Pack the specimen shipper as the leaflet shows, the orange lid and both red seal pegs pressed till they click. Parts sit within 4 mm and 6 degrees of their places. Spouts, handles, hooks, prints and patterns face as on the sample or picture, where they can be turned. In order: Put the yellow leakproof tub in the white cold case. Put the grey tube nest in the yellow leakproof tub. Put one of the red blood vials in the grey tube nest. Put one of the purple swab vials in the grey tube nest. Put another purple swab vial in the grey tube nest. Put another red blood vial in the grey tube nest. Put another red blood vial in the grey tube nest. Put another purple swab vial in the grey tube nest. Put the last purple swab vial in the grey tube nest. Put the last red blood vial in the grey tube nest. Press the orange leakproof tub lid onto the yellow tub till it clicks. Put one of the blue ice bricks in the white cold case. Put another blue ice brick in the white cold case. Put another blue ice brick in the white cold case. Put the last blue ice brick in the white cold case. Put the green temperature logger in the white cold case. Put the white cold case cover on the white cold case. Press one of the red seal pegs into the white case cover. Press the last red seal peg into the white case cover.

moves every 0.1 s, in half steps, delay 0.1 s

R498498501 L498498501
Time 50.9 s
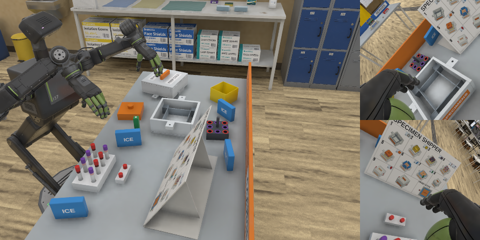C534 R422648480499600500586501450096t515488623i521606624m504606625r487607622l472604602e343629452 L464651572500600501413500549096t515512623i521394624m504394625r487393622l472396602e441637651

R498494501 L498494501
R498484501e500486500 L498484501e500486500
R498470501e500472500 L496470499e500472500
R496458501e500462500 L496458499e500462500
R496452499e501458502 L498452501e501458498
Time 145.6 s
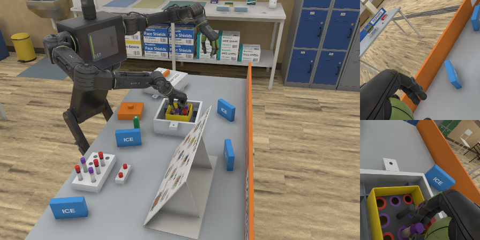C534 R498691547500600500584500554012t516533625i524560626m506560625r490543556l478542551e411625504 L541644615501600501423500564030t515476625i523431626m506431625r490460566l478461559e494616698

R498478499t500498500i500502500m500503500r500497503
R495460497t500494500i500506500m500506500r500498506l501498505e501474498
R489446493i500504500r500499504l501498504
R469440474r500500503l501498504
R448446453501500502500r500500502l501499503
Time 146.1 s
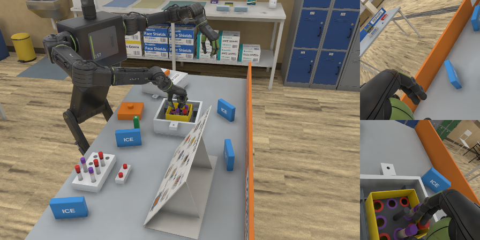C534 R498684546500600500584500554028t515525625i524569626m506569625r490540561l479540555e410620502 L541644615501600501423500564030t515476625i523431626m506431625r490460566l478461559e494616698

R432462435r500500502l500500502
R424482427r500500502l500500502e422492456
R423498425r500500502e418500462
R421504425r500500502l500500502e415508467
R422510427r500500502e419514474
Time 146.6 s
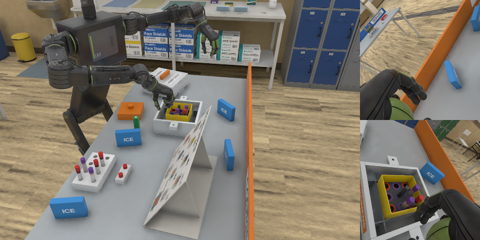C534 R481677529500600500584500554031t515524625i524570626m506570625r490540564l479539558e390616491 L541644615501600501423500564030t515476625i523431626m506431625r490460566l478461559e494616698

R421512425e417514479
R423510425500498500500e418512485
R421510425e424506489
R423512425
R423512423
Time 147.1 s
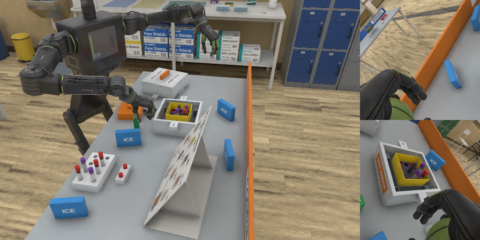C534 R460680509500600500583500555031t515524625i524570626m506570625r490540566l478539560e368619486 L541644615501600501423500564030t515476625i523431626m506431625r490460566l478461559e494616698

R423510423
R421514425
R424512427e443500506
R424512427501500502500
R426510428
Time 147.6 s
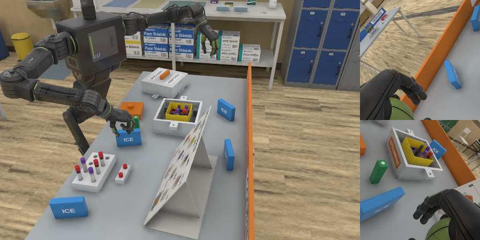C534 R440684489500600500583500555031t515524625i524570626m506570625r490540566l478539560e349621487 L541644615501600501423500564030t515476625i523431626m506431625r490460566l478461559e494616698

R430510433
R441508442
R453506455
R468504470
R480502483
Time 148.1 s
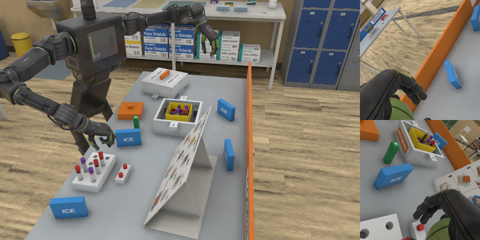C534 R423686472499600501583501555031t515524625i524570626m506570625r490540566l478539560e340623489 L541644615501600501423500564030t515476625i523431626m506431625r490460566l478461559e494616698

R489500493
hold
hold
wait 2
R501498502
R501498504
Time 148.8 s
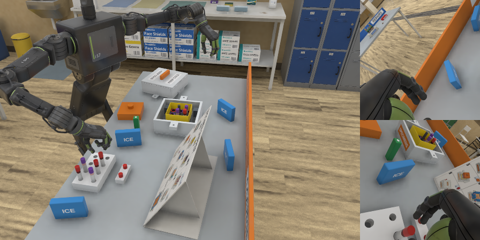C534 R421687470499600500583501555031t515524625i524570626m506570625r490540566l478539560e339623489 L541644615501600501423500564030t515476625i523431626m506431625r490460566l478461559e494616698

R501498504
hold
hold
R498504501
R498512501500498500500
R498522501e511500497
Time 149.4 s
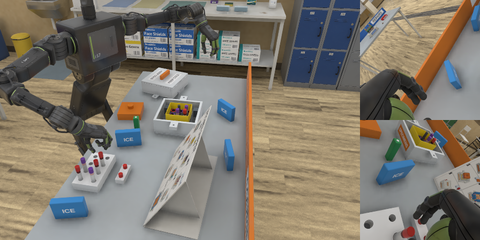C534 R421687470499600500583501555031t515524625i524570626m506570625r490540566l478539560e340623489 L541644615501600501423500564030t515476625i523431626m506431625r490460566l478461559e494616698

R499528502
R501522502
R499516502t500506500i500494500m500495500
R498508501
R498506501t500506500i500493500m500495500
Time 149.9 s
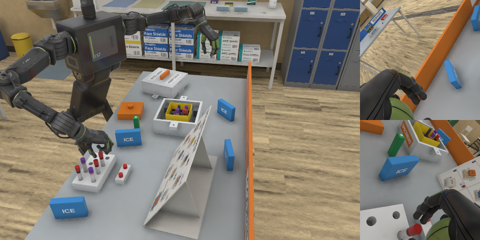C534 R421693470498600501583501556029t515525625i524569626m506569625r490540566l478539560e341624489 L541644615501600501423500564030t515476625i523431626m506431625r490460566l478461559e494616698

Rt500505500i500493500m500495500
Rt499505500i500493500m500495500
Rt499505500i500493500m500495500
Rm500495500
Rt500501499i499499499m500495500
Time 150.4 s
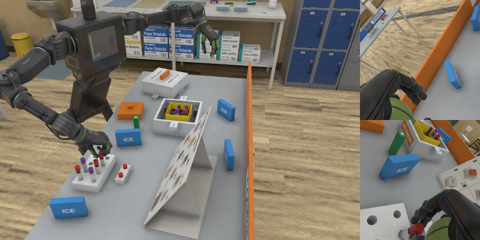C534 R421694470498600501583501556012t515532625i524559626m506561626r490540566l478539560e341624489 L541644615501600501423500564030t515476625i523431626m506431625r490460566l478461559e494616698

Rt501506498i499496498m500499499
Rt501512497i499494498m500498498r500500498l501501498
Rt501513497m500498498r500500497
Rt501511497m500496498l501501497
R499490502i498493498r500500497
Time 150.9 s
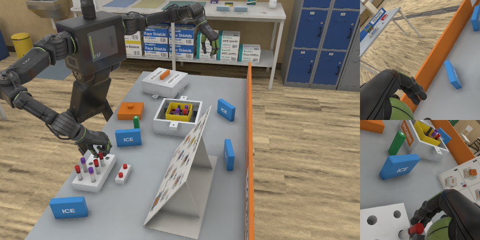C534 R421694470498600500583501556010t514534625i525558626m506560625r490540565l479539558e341624489 L541644615501600501423500564030t515476625i523431626m506431625r490460566l478461559e494616698

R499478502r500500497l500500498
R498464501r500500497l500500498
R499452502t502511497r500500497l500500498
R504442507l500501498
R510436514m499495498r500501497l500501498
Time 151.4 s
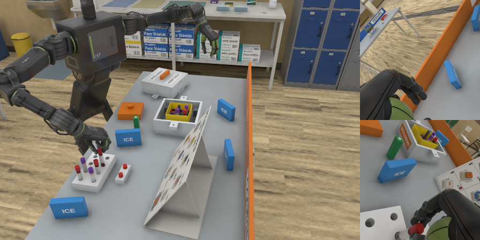C534 R421688470498600500583501556010t514534625i524558626m507560625r490540560l479540555e340622489 L541644615501600501423500564030t515476625i523431626m506431625r490460566l478461559e494616698

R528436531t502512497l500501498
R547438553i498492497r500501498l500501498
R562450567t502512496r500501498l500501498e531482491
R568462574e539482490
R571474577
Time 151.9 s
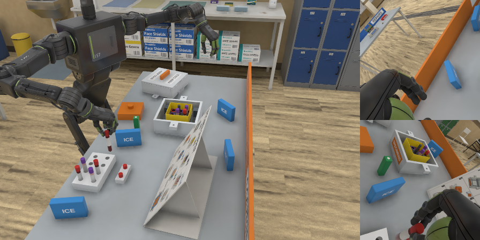C534 R431672480498600500583501556010t514534625i524557626m506559625r490541557l478542552e343618488 L541644615501600501423500564030t515476625i523431626m506431625r490460566l478461559e494616698

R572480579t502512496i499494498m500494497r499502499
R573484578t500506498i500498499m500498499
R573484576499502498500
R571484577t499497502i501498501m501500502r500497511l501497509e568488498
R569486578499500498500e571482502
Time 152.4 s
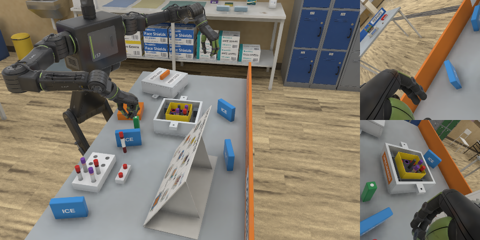C534 R451667500498600500583501555000t515543622i523552624m506555623r490543556l478542551e358616486 L541644615501600501423500564030t515476625i523431626m506431625r490460566l478461559e494616698

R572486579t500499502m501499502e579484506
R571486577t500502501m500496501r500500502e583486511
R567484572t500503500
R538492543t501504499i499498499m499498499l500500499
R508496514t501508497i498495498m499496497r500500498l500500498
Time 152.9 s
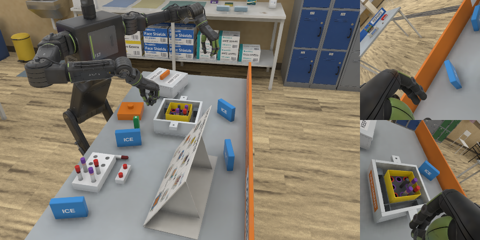C534 R471664521499600500583501555000t515541624i524551626m507552626r490540566l479539560e379612488 L541644615501600501423500564030t515476625i523431626m506431625r490460566l478461559e494616698

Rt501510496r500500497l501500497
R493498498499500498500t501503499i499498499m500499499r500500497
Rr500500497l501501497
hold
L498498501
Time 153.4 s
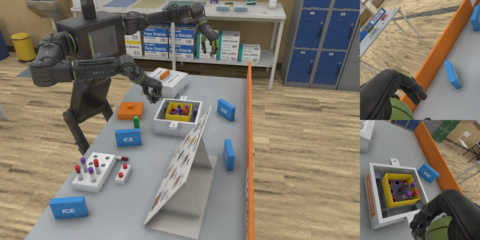C534 R472664523500600499583501555000t515542624i523551625m506552625r490540563l479539556e380612488 L541644615501600501423500564030t515476625i523431626m506431625r490460566l478461559e494616698

R496496499500502500500t501500500i500501500m500502500l500500501
R493494498500506500500t500491501i501509501m501509501r500500502
R489494493500512500500t500484501i500513501m500515501l500499504
R486500489500518500500t500484500i500515500m500514500r500500502
R485506486499526498500t500490500m500508500r500500502l500500502
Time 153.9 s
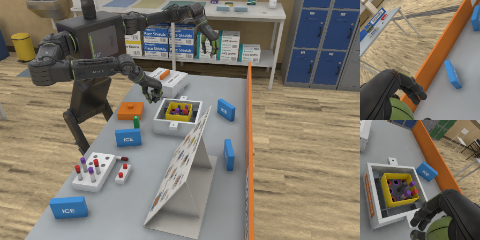C534 R471663522499600499586501552009t515535625i524558626m506560625r490540563l479539557e379611488 L541644615501600501423500564030t515476625i523431626m506431625r490460566l478461559e494616698

R481512485499532498500m500503500r500500502l500500501
R478516482500536500500i500502500r500500502
R477516480500538500500
R479518479500538500500
R477520480502538499500
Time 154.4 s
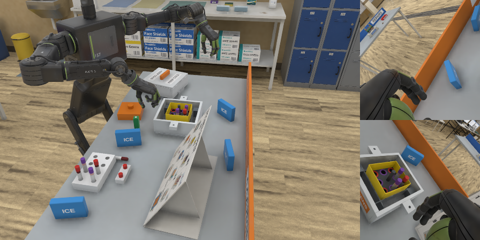C534 R467667518500600499597501524028t515525625i524568625m506568625r490540566l478539559e372610487 L541644615501600501423500564030t515476625i523431626m506431625r490460566l478461559e494616698

R478522482502538499500
R477522480500538500500e487502498
R477522480500538500500
R478522482500538500500
R478524482500538500500
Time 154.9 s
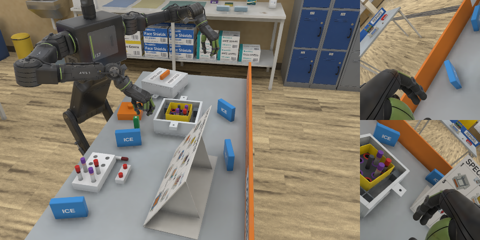C534 R462673512500600500599500489028t515525625i524568625m506568625r490540566l478539559e367611486 L541644615501600501423500564030t515476625i523431626m506431625r490460566l478461559e494616698

R477524480500540500500
R479522479500540500500
R480522481500538500500
R478522482500538500500
R478524482500538500500
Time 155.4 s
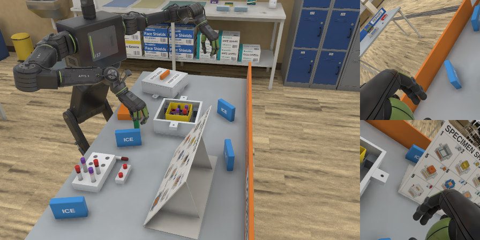C534 R457679507500600500589500455028t515525625i524568625m506568625r490540566l478539559e365616486 L541644615501600501423500564030t515476625i523431626m506431625r490460566l478461559e494616698

R478524482500538500500e506512500
R478524482500538500500e511506501
R478522482500538500500e511508501
R480522481500538500500e511514501
R477524480500538500500
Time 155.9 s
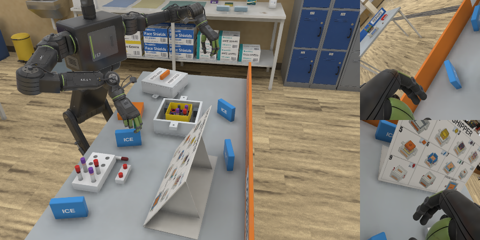C534 R451686502500600500568500427028t515525625i524568625m506568625r490540566l478539559e367619486 L541644615501600501423500564030t515476625i523431626m506431625r490460566l478461559e494616698

R479524479500538500500
R477524480500538500500
R480522481500538500500
R478522482500536500500
R478524482500538500500
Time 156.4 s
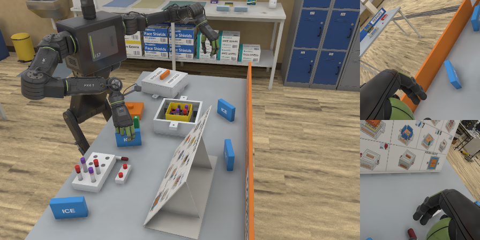C534 R446693497500600500538500408028t515525625i524568625m506568625r490540566l478539559e369624487 L541644615501600501423500564030t515476625i523431626m506431625r490460566l478461559e494616698

R477524480500538500500
R479524479500538500500e516512504
R480522481500536500500
R480522483500536500500
R481518485500532500500
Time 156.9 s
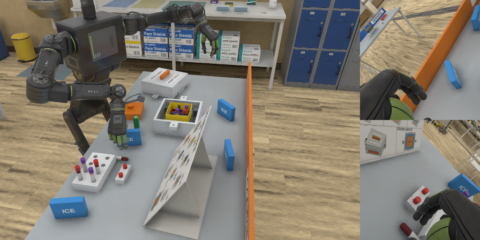C534 R441699491500600500504500400028t515525625i524568625m506568625r490540566l478539559e372628488 L541644615501600501423500564030t515476625i523431626m506431625r490460566l478461559e494616698

R484514488500524500500
R489510491500516500500
R492506494500510500500
R495502497500506500500
hold
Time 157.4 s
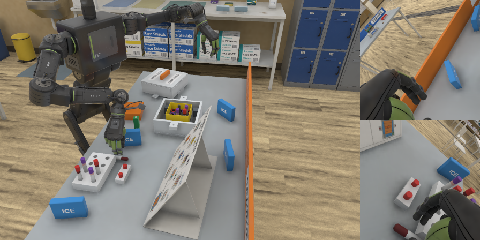C534 R438703488500600500484500401028t515525625i524568625m506568625r490540566l478539559e373631488 L541644615501600501423500564030t515476625i523431626m506431625r490460566l478461559e494616698

hold
hold
hold
R498498499
R495498497
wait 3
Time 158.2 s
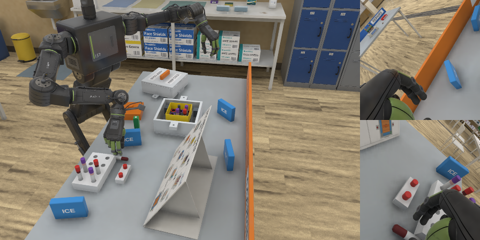C534 R437703488500600500483500402028t515525625i524568625m506568625r490540566l478539559e373631488 L541644615501600501423500564030t515476625i523431626m506431625r490460566l478461559e494616698

R498506501
R499514502
R499524502
R498530501
R498534499
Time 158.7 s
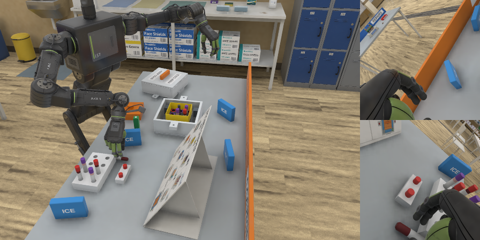C534 R437707488500600500483500402028t515525625i524568625m506568625r490540566l478539559e373633489 L541644615501600501423500564030t515476625i523431626m506431625r490460566l478461559e494616698

R498534501e510512505
R498526501
R498516501t500507500i500495500m500495500
R498510501
R498506499t500506500i500495500m500495500
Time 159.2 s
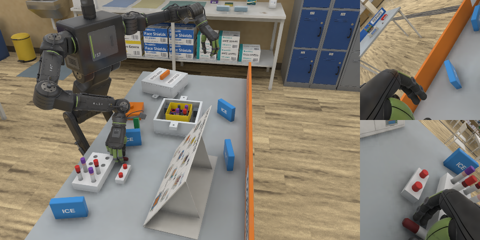C534 R437715488500600500483500401023t515528625i524566626m506566625r490540566l478539559e375636490 L541644615501600501423500564030t515476625i523431626m506431625r490460566l478461559e494616698

Rt500506500i500495500m500495500
Ri500495500m500495500
Rt500506500i500494500m500495500
R496502499498502501500t500503499i500498500m500499500
Rt501508498i499498499m500498499
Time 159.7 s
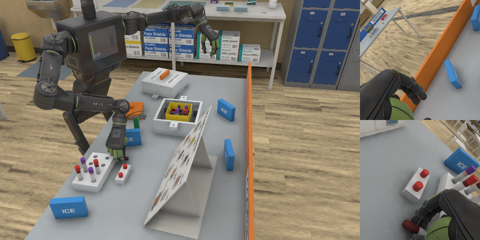C534 R438715488500600500483500402012t515532626i524559626m506560626r490540566l478539559e375636490 L541644615501600501423500564030t515476625i523431626m506431625r490460566l478461559e494616698

R496502501500500500500t501512496i499496498m500496498r500500498l501501498
Rt502515495i499495498m500494497r500500497
Ri499494498l501500497
R498500499i499493498m499494497r500500497l500500497
R498492499t501513496r500500497
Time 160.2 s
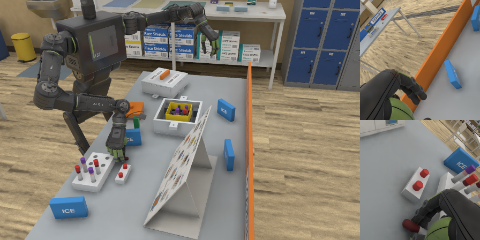C534 R438715489500600500482500402011t515534625i524560626m507560625r490540563l479539557e375637490 L541644615501600501423500564030t515476625i523431626m506431625r490460566l478461559e494616698

R502484499r500500497l500500498
R519478507500494500500r500500497l501501498
R538478516500488500500
R550482521500480500500r500501497l500501498
R552488520500472500500
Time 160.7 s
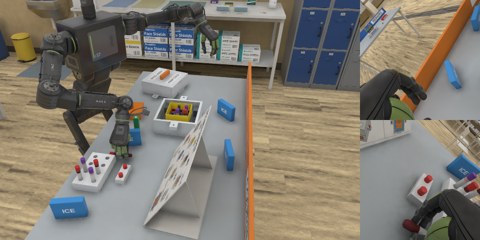C534 R443711490500600500488500401011t515534625i524559626m506560625r490540559l479540553e378636490 L541644615501600501423500564030t515476625i523431626m506431625r490460566l478461559e494616698

R545494518499470498500e526490505
R538496514499470498500r499501499l500501499
R535498513500468500500
R533498513500468500500
R529500512500470500500r500502499l500500499
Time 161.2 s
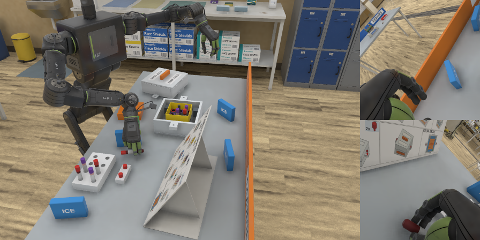C534 R455711495500600500517500401011t515534625i524559626m506560625r490541557l478542552e384634491 L541644615501600501423500564030t515476625i523431626m506431625r490460566l478461559e494616698

R528502510499470498500
R528504510499470498500
R524504510500472500500
R521508508500474500500e509496502
R517510507500478500500e509494502
